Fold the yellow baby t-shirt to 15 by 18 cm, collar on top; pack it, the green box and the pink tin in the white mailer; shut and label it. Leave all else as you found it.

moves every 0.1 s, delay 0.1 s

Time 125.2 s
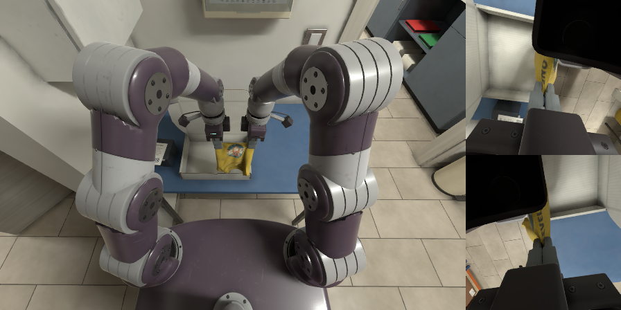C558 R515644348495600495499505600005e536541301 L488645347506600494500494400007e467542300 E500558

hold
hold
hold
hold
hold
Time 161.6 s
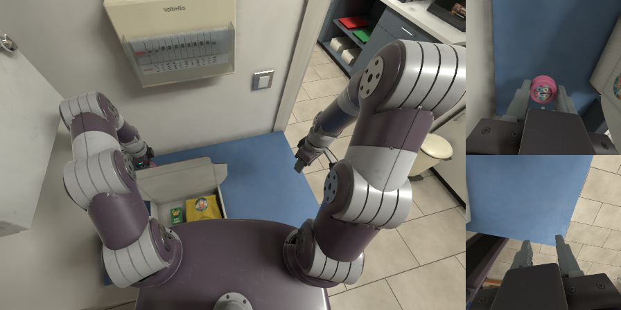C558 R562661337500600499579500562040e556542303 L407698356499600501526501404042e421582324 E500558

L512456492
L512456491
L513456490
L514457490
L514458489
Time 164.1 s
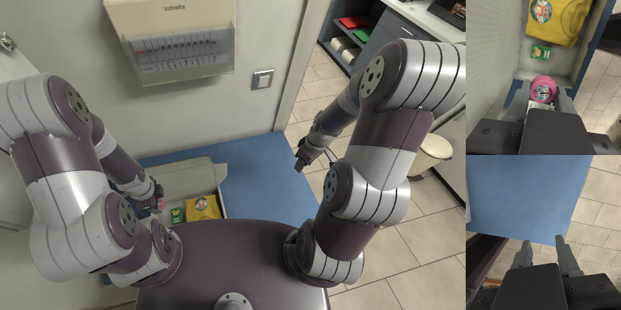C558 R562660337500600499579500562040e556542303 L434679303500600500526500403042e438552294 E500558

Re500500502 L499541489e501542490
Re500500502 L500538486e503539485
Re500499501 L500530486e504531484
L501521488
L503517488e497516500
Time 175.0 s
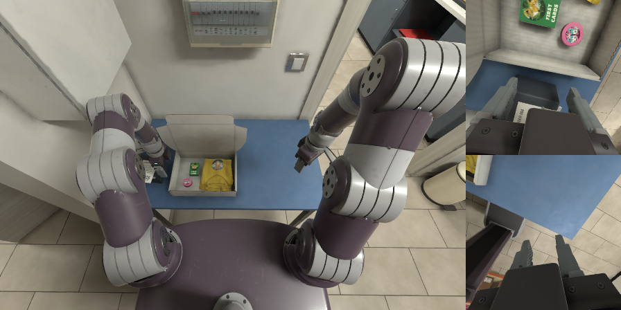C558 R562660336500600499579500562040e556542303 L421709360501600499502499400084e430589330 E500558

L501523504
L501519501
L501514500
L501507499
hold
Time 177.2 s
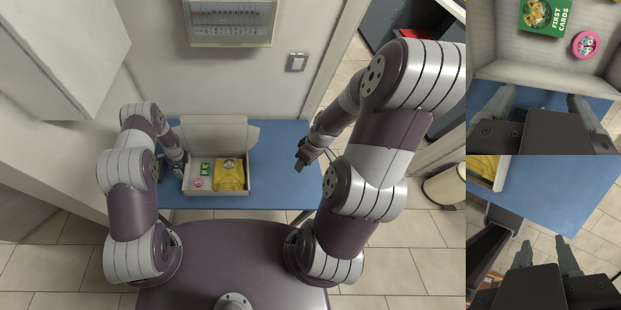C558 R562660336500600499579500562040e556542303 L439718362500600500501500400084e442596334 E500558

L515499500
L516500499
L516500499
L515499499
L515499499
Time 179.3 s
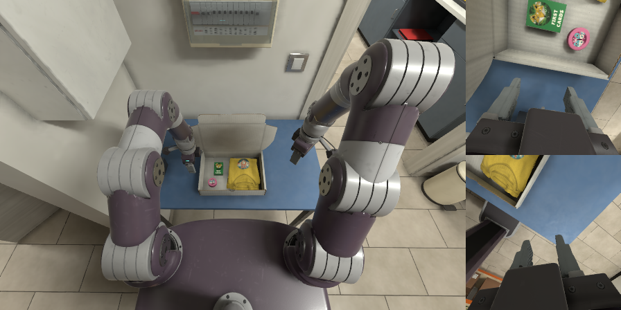C558 R558659347498600500566501575040e554544307 L453703363500600501501501400069e453585331 E500558

R489498529502484502500 L498454501499500496495
R489497529502484502500 L499453502499500496500
R489497528502485502500 L499454503499500496495
R489497528502485502500 L500455504500500496500
R488497529501485502500 L500457506500500496495
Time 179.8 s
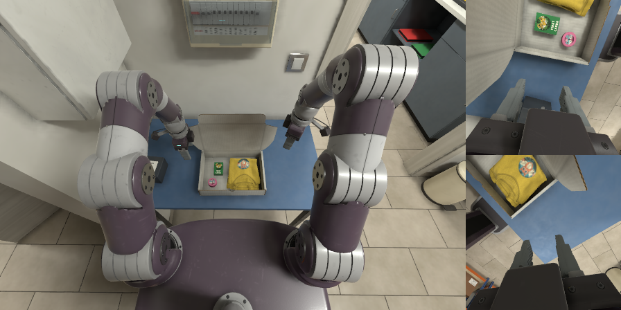C558 R552658363495600500540502591040e552549314 L452678365507600501502501400059e450566323 E500558

R489498528501485502500 L500459510
R489498529502484502500 L500461519499501499495
R489498528502484502500 L500466527
R490498525502486501500 L500478530499500499495
R491498522502488501500 L500490530
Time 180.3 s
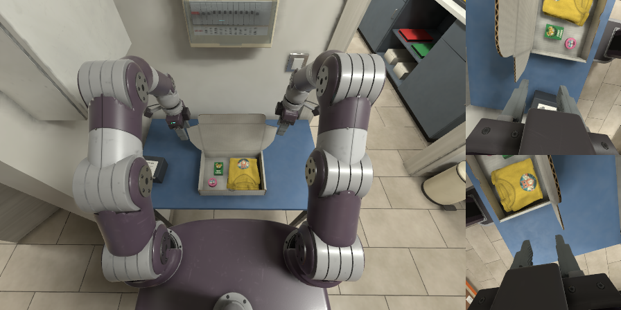C558 R545658380491600500509501600040e549559324 L452658376511599500501500400044e449560320 E500558

R493498517501491501500 L500497525500500500496
R495498511501494501500 L500499518
R498498505501497501500 L501499509
hold
L500499499
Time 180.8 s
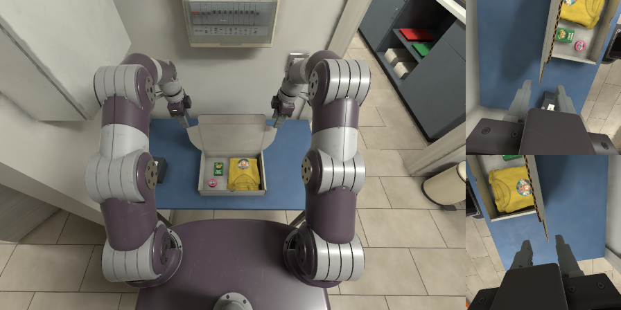C558 R543657386490599500499500600040e548563326 L452657385511599500501500400040e449565324 E500558

hold
R500500499500500500497 L500500499501500500497
R500503500 L500503500
R501506501500500501495 L501506501500500499496
R501510503500500502500 L502510501500500498500
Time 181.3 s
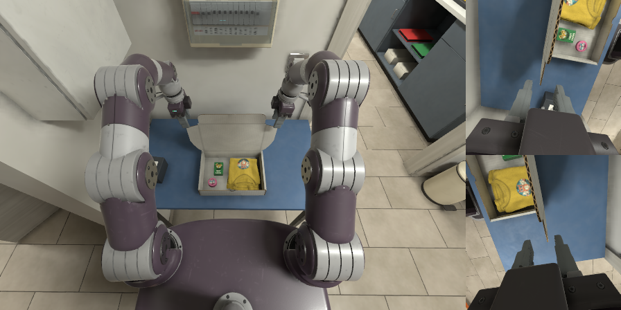C558 R543659386489599500499500600033e549564328 L452659386511599501501500400033e449566325 E500558

R501514503501500503497 L501514501500500498496
R500515501 L501515501500500498500
R500514500 L501515499
R500513499 L500513498
R500512498500500500497 L499512498501500500497
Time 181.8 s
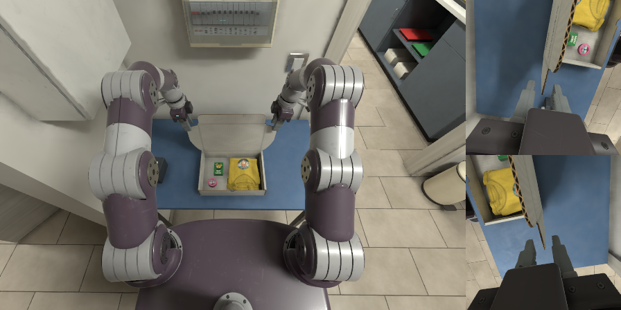C558 R543666387486599500499500600030e550568330 L453666386514599500501500400029e448570327 E500558

R500509498 L500508499
R500506499 L500506499
hold
R500500499 L500500499
R500499499500500500473 L500499499500500500474
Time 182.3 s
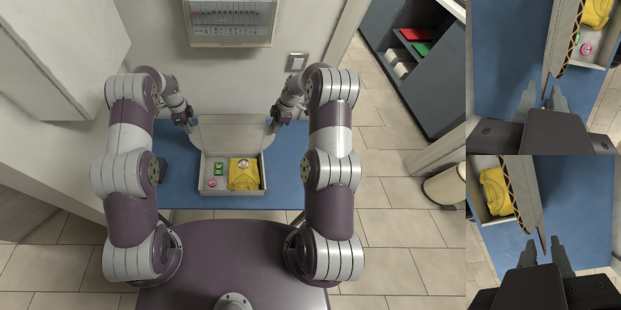C558 R543670387486599500499500600027e550571331 L453670386514599501501501400026e448572329 E500558

hold
hold
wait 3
R500499498501503500500 L501499497500497500500
R501498497501507500500 L501498495499493500500
R500498495500510500500 L501498494499490500500
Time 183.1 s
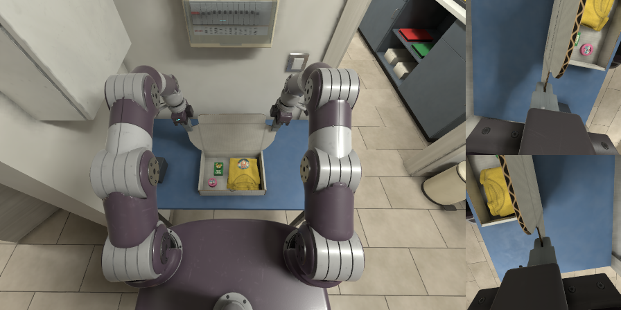C558 R543670387486599501502500600002e550570331 L453670386514599501504500400002e448572328 E500558

R500498495500513500500 L501498494500487500500
R499499494500515500500 L501499494500485500500
R499499494500516500500 L502499494500485500500
R498499493500516500500 L502499493499484500500
R498499494500516500500 L502499493499484500500
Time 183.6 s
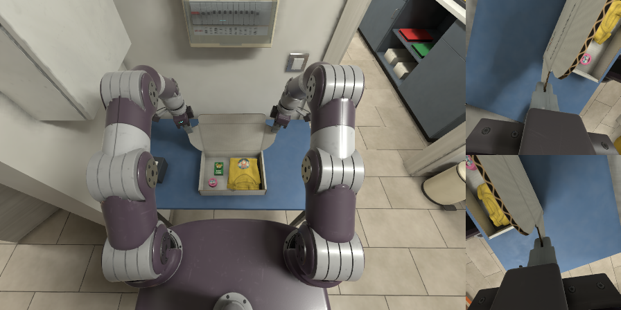C558 R543670385487599504525500597002e549567330 L453670383513599504526501404002e448569326 E500558

R497499494500516500500 L502499494500484500500
R497499494500516501500 L502498494500484500500
R497499494500516500500 L503498494500484500500
R497499494500517500500 L504499494499483500500
R497499494500516500500 L504499495499483500500
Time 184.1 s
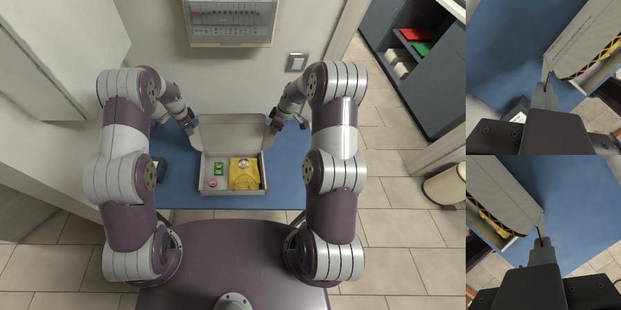C558 R542670382488599508552499585002e548564327 L454670381512599508554501416002e449566324 E500558

R497498495500516500500 L504499495500484500500
R496499495500515501500 L503498495500485500500
R496499496500513501500 L503499495499487500500
R498499497500508500500 L502499497499492500500
hold
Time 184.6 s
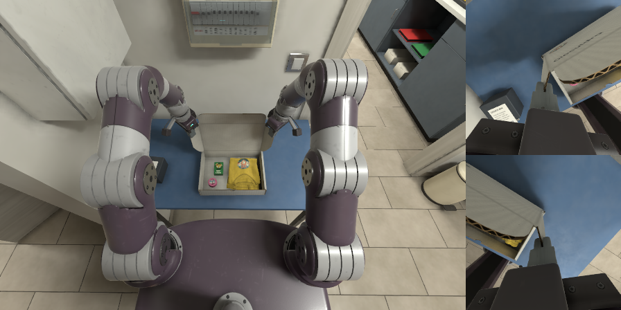C558 R540670380491599511575500566002e546562326 L456670379509599511577500436002e452564322 E500558

hold
hold
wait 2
L500499498
L500499497
hold
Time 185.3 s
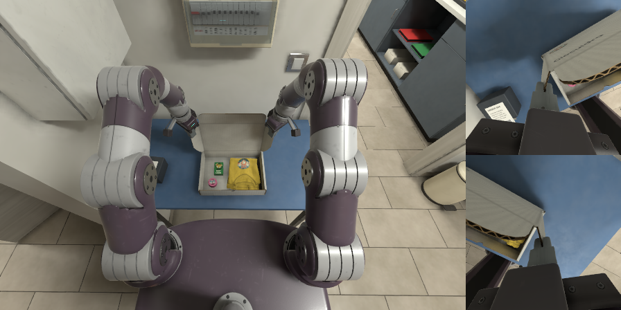C558 R540670380491599511576500566002e546562326 L457670379509599511577500437002e452564322 E500558

hold
L500498499
hold
R500499499501503500500 L500498499500497500500
R498498498501507501500 L501499499500494500500
R497498497500511501500 L502499498500490500500
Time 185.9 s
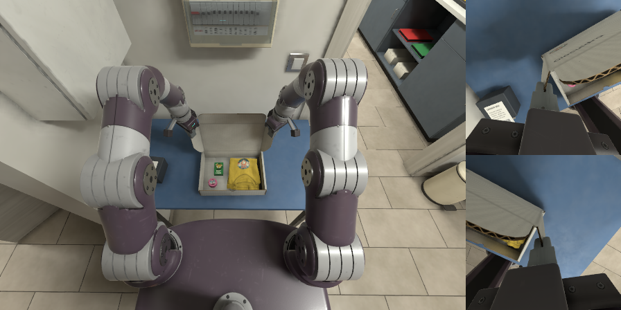C558 R539670380492599511578500562002e546562325 L457670378508599511580500439002e452564322 E500558

R496499497500514500500 L504499497500486500500
R496499496501517500500 L505499496500483500500
R495499496501518501500 L505499496500482500500
R494499496500518501500 L505499496500482500500
R494498497500519501500 L505499497499481499500
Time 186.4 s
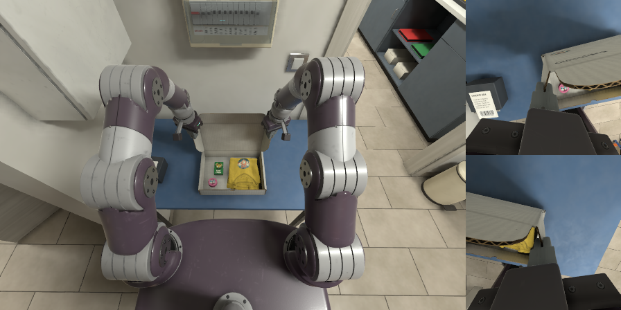C558 R537670378495599513592500539002e544560325 L459670377505599514593501463002e454562321 E500558

R494499497500519501500 L505499498500481499500
R494499498500519501500 L505499497500481500500
R495499498500519500500 L506498498500481500500
R495499498500518500500 L506499498500481500500
R495499498500519501500 L505499499500481500500
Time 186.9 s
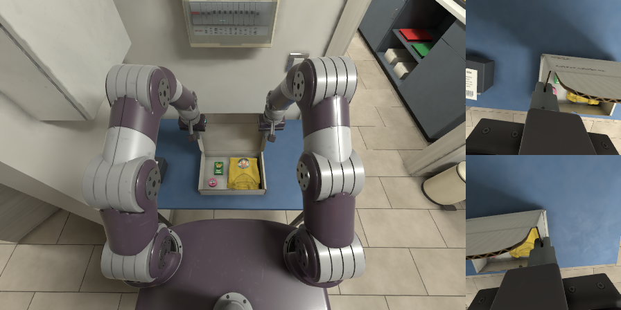C558 R534670378500599514600499505002e540560324 L463670377500599514600500497002e457562320 E500558

R494499499500519501500 L505499499500481500500
R494499500500519500500 L505499499500481500500
R495499500500518500500 L504499500500482500500
R496499500500516500500 L504499500500484500500
R497499500500515500500 L504499500500485500500
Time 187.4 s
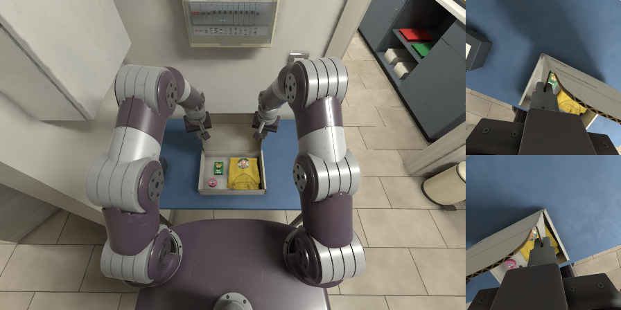C558 R530670378505599513595499470002e536561324 L466670377495599513595500532002e461563321 E500558

R498499500500514500500 L503499501500486500500
R498499500500514501500 L502499501500487500500
R498499500500512500500 L501499500500488500500
R499499500500510500500 L501499500500490500500
R500499500500507500500 L500499499500493500500
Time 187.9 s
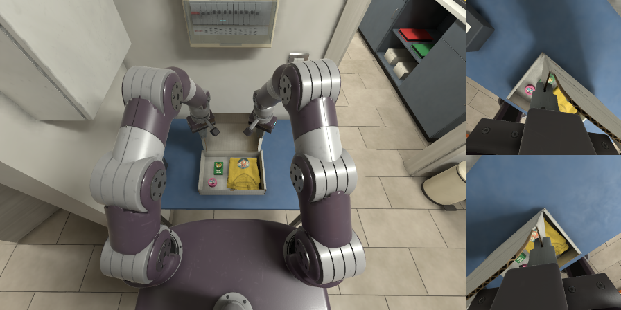C558 R528670379507599512587499451002e534562324 L468670378493599512586500550002e463564321 E500558

hold
hold
hold
R503500498500502500510 L497500498500499500510
R505500497500502500524 L495500497500499500524
R505499495 L495499496
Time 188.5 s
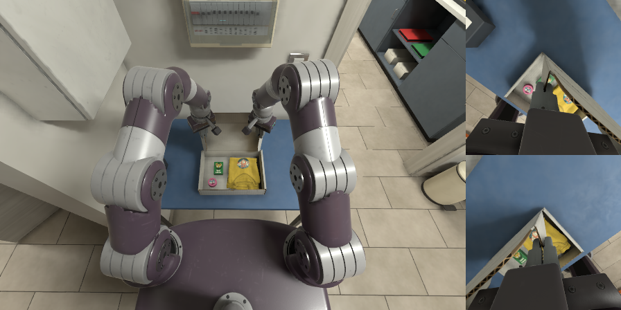C558 R529670379508599512585500447025e534562325 L467670378493599512584500554019e463564321 E500558

R506499494500500500513 L495498495500499500513
R507498495 L494498495
R507497495500500500506 L493497495500500500506
R505494496 L495494495
R504491496 L496491496
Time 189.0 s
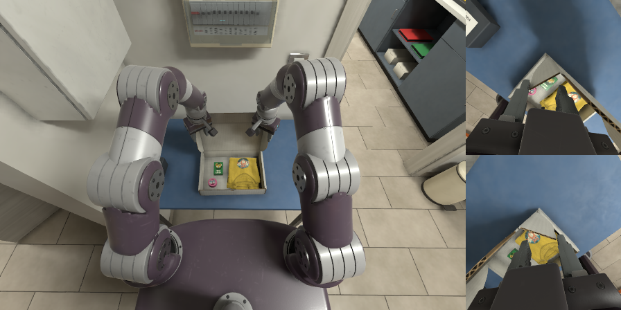C558 R532669377508599512585500447046e536561324 L464669376493599512584500554046e461563320 E500558

R503487497 L497487497
R502484498 L499484498
R501485498 L500485498
R500488499 L500488498
R500493499 L500493499
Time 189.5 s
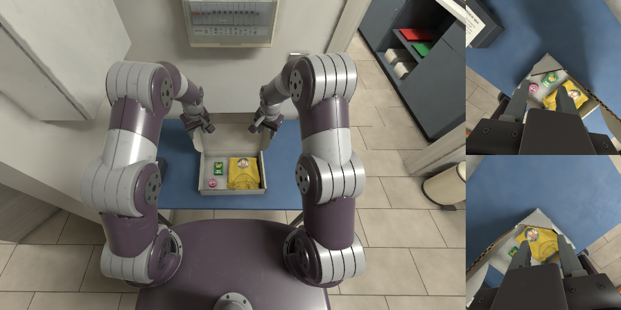C558 R533662376508599512585500447046e537556320 L463662375493599512584500554046e460558317 E500558

hold
hold
L500499499
hold
R502497498500496500500 L501496497500503501500
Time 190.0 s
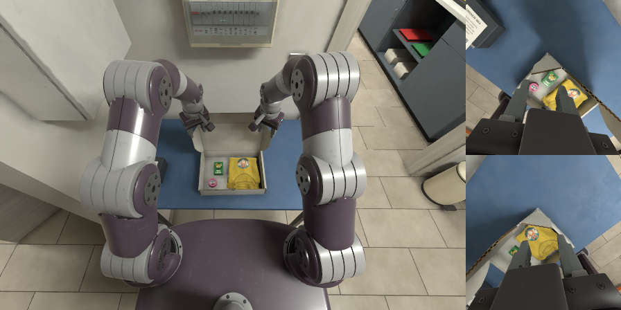C558 R533661376508599512585500447046e537556320 L463661375493599512584500554046e460558317 E500558

R504496497499492500500 L501493495501507501500
R507494496498488500500 L502489494501512500500
R510492495498484500500 L503487493500515501500
R511491495497483501500 L504487493500515501500
R510492496497483501500 L505487494501516501497
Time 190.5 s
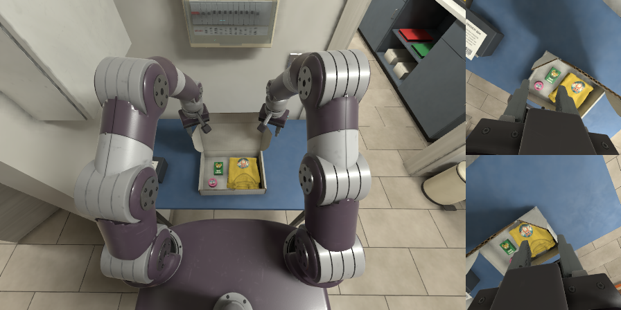C558 R537658375504599510595499469046e541553318 L465656373494599514594501534046e460553312 E500558

R509492497497483500500 L505487494501516501500
R509493497497483500500 L506488495500516501500
R508493497497483500500 L506489495500516501500
R507494497498483500500 L506490496500515500500
R507495497498483500500 L506490497501515500500
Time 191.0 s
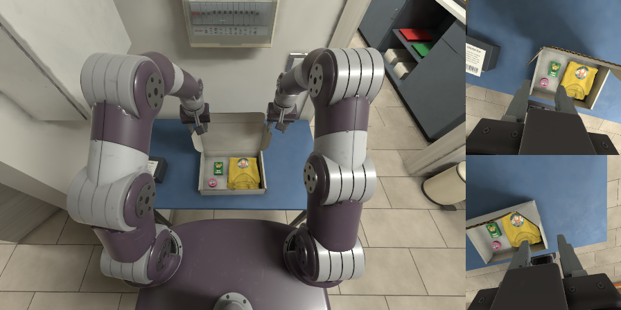C558 R541655374501600505600499498046e544552318 L467650371497599516600502507043e460550308 E500558

R506496498497482500497 L506491497501516501500
R504496498497482500500 L507492498501516502500
R502497498497483500500 L507493499501516502500
R502498498498483500500 L508494500501515502500
R501499499499483500500 L508494500501515503497
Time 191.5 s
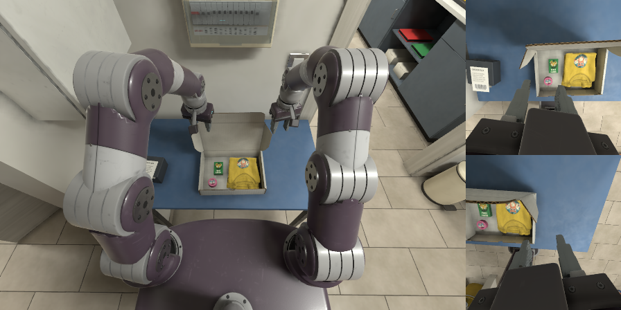C558 R544653373500600500594500535043e546553318 L472646370499598519597505475043e461547305 E500558

R500499500500483500500 L509494501502515504500
R500500500501483500500 L510494502502515503500
R501499501501483500500 L511495503502515503500
R501499502500482500500 L511496503502515504500
R500499502500482499500 L512496503502516504500
